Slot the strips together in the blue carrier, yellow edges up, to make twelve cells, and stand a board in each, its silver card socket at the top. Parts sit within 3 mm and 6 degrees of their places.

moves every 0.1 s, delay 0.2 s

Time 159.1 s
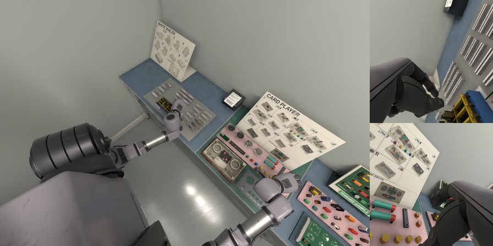C565 R623684258539592503588461526096t515488623i526605624m505606625r484606622l460602603e525652190 L492690366474583550432521430000t523465625i521444625m505464573r489467567l474468563e424652276

L536513489465506478500
L534516490466505478500
L530518492468504480500
L524520492473503483500
L517521495479503487500
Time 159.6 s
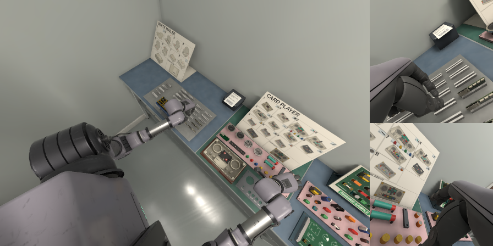C565 R623684258539592503588461526096t515488623i526605624m505606625r484606622l460602603e525652190 L512697358513599495430505429000t523465625i521444625m505464573r489467567l474468563e427649291

L510521497487501491500
L504521499493500495500
L501520499
L500515500
L500509500
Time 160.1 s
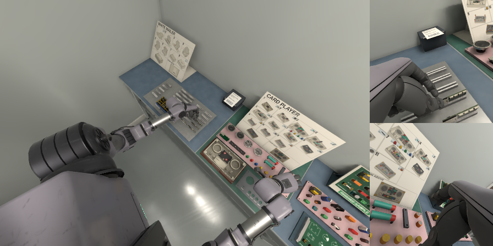C565 R623684258539592503588461526096t515488623i526605624m505606625r484606622l460602603e525652190 L518707356526593473429500430000t523465625i521444625m505464573r489467567l474468563e431648295

hold
L499502500
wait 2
Lt500497500i500504499
hold
Li500503499
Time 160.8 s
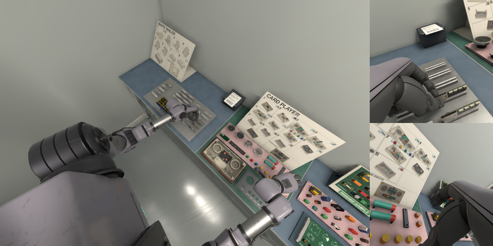C565 R623684258539592503588461526096t515488623i526605624m505606625r484606622l460602603e525652190 L518710356526593473429500430000t523465625i521445625m505464573r489467567l474468563e432649295

Lt499496499i500503499
Lt499495498i500505498
Lt499494497i500506497
Lt499493496
Lt499492496i499507497
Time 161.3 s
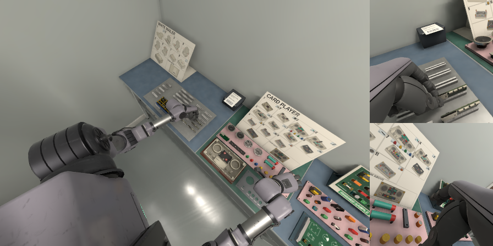C565 R623684258539592503588461526096t515488623i526605624m505606625r484606622l460602603e525652190 L518710356526593473429500430000t522463625i521447625m505464573r489467567l474468563e432649295

Lt500491497i499507497
hold
hold
L500493500
L498485500501500501500
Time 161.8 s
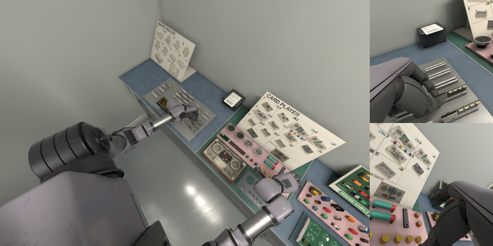C565 R623684258539592503588461526096t515488623i526605624m505606625r484606622l460602603e525652190 L518710356526593473429500430000t522462624i521447624m505464573r489467567l474468563e432649295

L491477501506501506500
L483472502512501511500
L474467503519502517500
L468465503523502521500
L463465504527502525500
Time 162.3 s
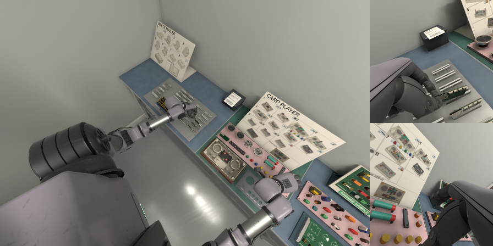C565 R623684258539592503588461526096t515488623i526605624m505606625r484606622l460602603e525652190 L511698357512599488428501431000t521462624i521447624m505464573r489467567l474468563e425648293

L462469505529502527500
L460474506531502528500
L462479507531502528500
L462484507531502529500
L466490507529502528500
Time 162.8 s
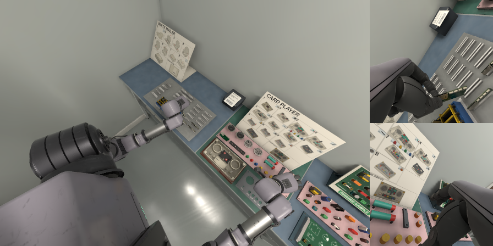C565 R623684258539592503588461526096t515488623i526605624m505606625r484606622l460602603e525652190 L490682362469587538425502434000t521462624i521447624m505464573r489467567l474468563e422651281

L470495508527502525500
L476499509523501522500
L482503508518501517500
L489504506513501512500
L494503503507501506500
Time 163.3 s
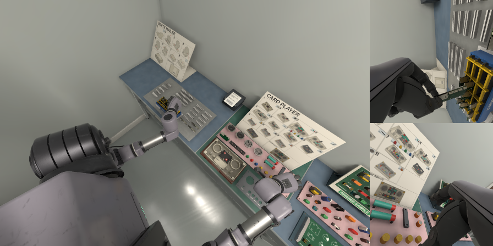C565 R623684258539592503588461526096t515488623i526605624m505606625r484606622l460602603e525652190 L475677367442544568423499436000t521462624i521447624m505464573r489467567l474468563e419651273

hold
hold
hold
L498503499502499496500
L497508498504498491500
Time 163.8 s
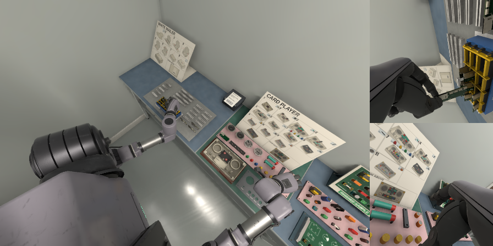C565 R623684258539592503588461526096t515488623i526605624m505606625r484606622l460602603e525652190 L473678368440537571423499436000t521462624i521447624m505464573r489467567l474468563e418651273

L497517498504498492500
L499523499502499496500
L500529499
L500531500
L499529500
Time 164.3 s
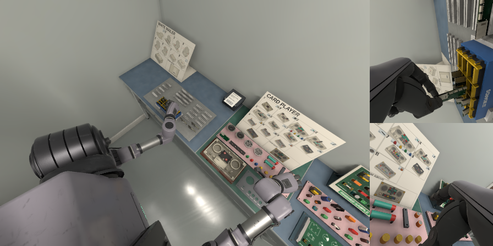C565 R623684258539592503588461526096t515488623i526605624m505606625r484606622l460602603e525652190 L472687367442539572425509435000t521462624i521447624m505464573r489467567l474468563e418651272

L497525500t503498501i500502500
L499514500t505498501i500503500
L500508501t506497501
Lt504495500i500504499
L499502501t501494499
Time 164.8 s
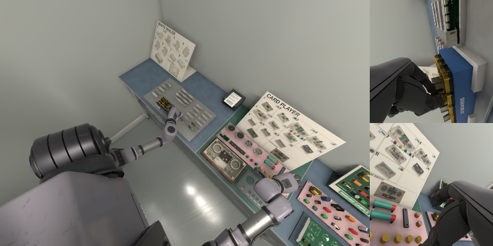C565 R623684258539592503588461526096t515488623i526605624m505606625r484606622l460602603e525652190 L472697367442539572425509435000t525463626i521447625m505464573r489467567l474468563e421652272

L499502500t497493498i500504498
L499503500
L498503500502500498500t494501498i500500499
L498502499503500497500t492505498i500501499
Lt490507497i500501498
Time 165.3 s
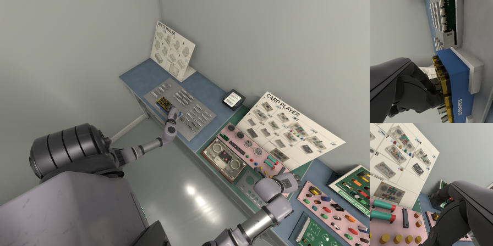C565 R623684258539592503588461526096t515488623i526605624m505606625r484606622l460602603e525652190 L472698367443539572425510435000t524462626i521448624m505464571r489467567l474468563e421652272

Lt494503497i500502499m500500502
Lt501498499i500503499
L499500500t506495501
Lt507495502i500503500
Lt509493502i500503500m500500499
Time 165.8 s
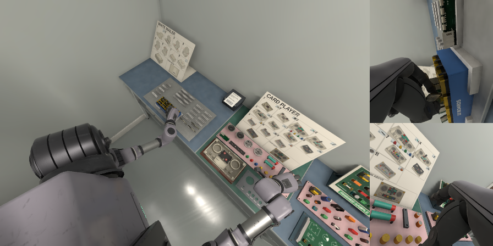C565 R623684258539592503588461526096t515488623i526605624m505606625r484606622l460602603e525652190 L472698367443539573425512435000t518466623i521448623m505464573r489467567l474468563e420652272

Lt509495502i500504500
L500499500t508493500i500502500m500500498
L499496501498500499500t504490498m500500498
L498494502495500497500t498490497
L498494503490501494500t491503499i500498499
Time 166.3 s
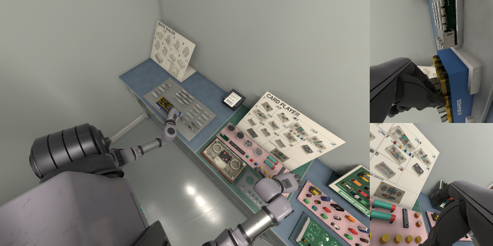C565 R623684258539592503588461526096t515488623i526605624m505606625r484606622l460602603e525652190 L472698367444540572425512435000t528462626i521448625m505464571r489467567l474468563e420651272

L498495503487502492500
L499497502487502493500
L499497502488501493500t500499499i500502500m500500503
L500498501488501493500t502497499i500502500m500500505
L500499502488501494500t503497499m500500507
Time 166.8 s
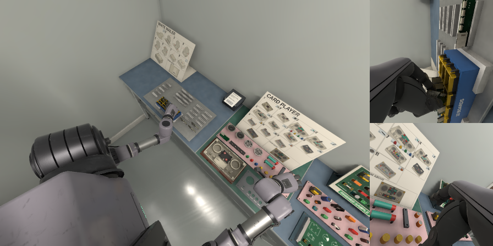C565 R623684258539592503588461526096t515488623i526605624m505606625r484606622l460602603e525652190 L471696368451560564425508435000t520464625i521446624m505464570r489467567l474468563e414649274

L499500503488501494500t503496499i500502499m500499507
L498500504488501493500t503494499
L496502504488501493500t503493498i500503498m500498505
L495503505487501493500t502492498m500498504
L495503505487501494500t501491498i500504499m500498503
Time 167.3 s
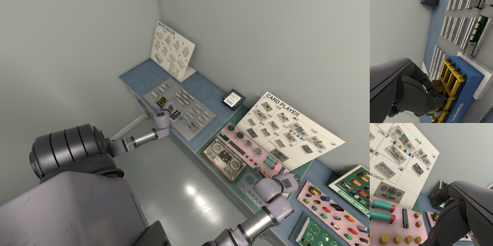C565 R623684258539592503588461526096t515488623i526605624m505606625r484606622l460602603e525652190 L472695368461577551424504436000t523463625i521447624m505465573r489467567l474468563e408645281

L495503505487501494500t500491497i500505499
L494504505488500494500
L493504505487500493500t499500500i500501500m500501501
L492505505485501492500t500500499m500502502
L492506506485501492500t500498499m500502504
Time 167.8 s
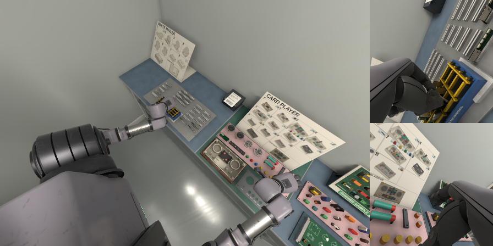C565 R624684258539592503588461526096t515488623i526605624m505606625r484606622l460602603e525652190 L472695370472590534422499437000t522463625i521448624m505464570r489467567l474468563e401637292

L493505505488500494500t501495498i500501499m500501507
L498501503492500495500t500492497i500502498m500500505
Lt500490497i500503497m500499503
Lt500489497i500505497m500497500
hold
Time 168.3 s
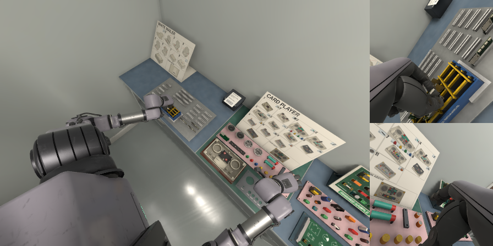C565 R623684258539592503588461526096t515488623i526605624m505606625r484606622l460602603e525652190 L470696371481597517421496438000t523463624i521446624m505465576r489467567l474468563e395628303

hold
Lt499501501i500505500m500502496
Li499508499m500504493
Lt498502501
Lt498498500i499508498m500504494
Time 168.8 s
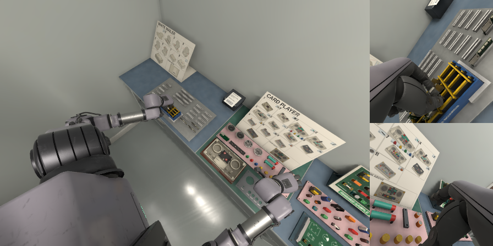C565 R623684258539592503588461526096t515488623i526605624m505606625r484606622l460602603e525652190 L470696371481597517421496438000t523464625i521447625m505464572r489467567l474468563e395628303

L499499500t498494499m500502498
L500496500t499489497i500505498m500500502
L500493499497502499500
L501492499493505497500
L503492498490507496500
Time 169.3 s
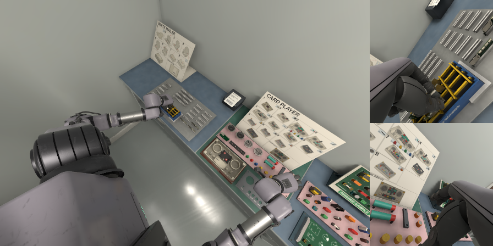C565 R623684258539592503588461526096t515488623i526605624m505606625r484606622l460602603e525652190 L470695370482597516421495439000t522465626i521449625m505466570r489467567l474468563e394625305

L506493496489507496500
L509495492489508495500
L511499490489508495500
L511501490489507495500
L512501490489507495500
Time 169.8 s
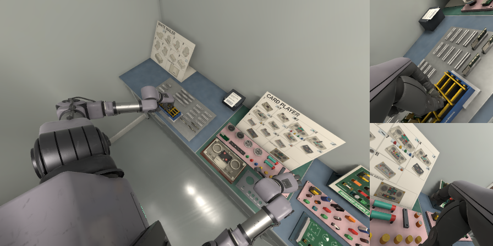C565 R623684258539592503588461526096t515488623i526605624m505606625r484606622l460602603e525652190 L474692367491600500413492451000t522465626i521449625m505466570r489467567l474468563e392615314

L509502493492505497500
L506502495495503498500
L503502497497502499500
hold
L500500500
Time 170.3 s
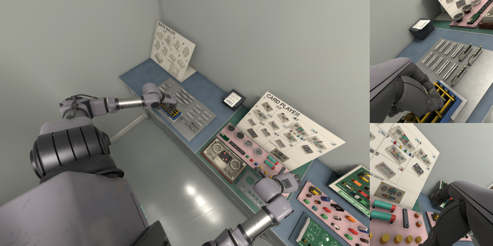C565 R623684258539592503588461526096t515488623i526605624m505606625r484606622l460602603e525652190 L478693363496599488409491460000t522465626i521449625m505466570r489467567l474468563e395615316

hold
hold
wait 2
L501500500
hold
hold
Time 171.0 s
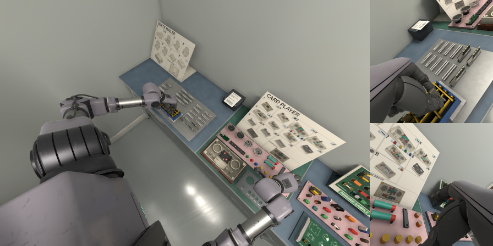C565 R623684258539592503588461526096t515488623i526605624m505606625r484606622l460602603e525652190 L478693363496599488409491460000t522465626i521449625m505466570r489467567l474468563e395616316

hold
L501500499503501498500
L502500499505502497500
L501504499505501497500
L500508500503500497500
